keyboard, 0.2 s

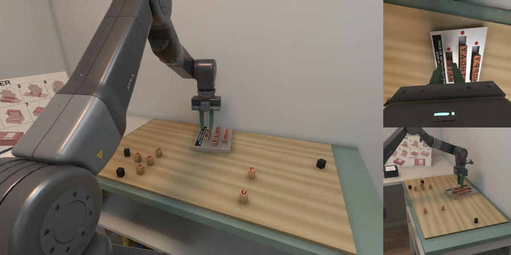R 48 353 807, 0 100 0, 98 0 -20, 25. Camera 423, -2 41 91, 100 4 0

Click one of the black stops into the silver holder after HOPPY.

> a39 r9 s15 q2
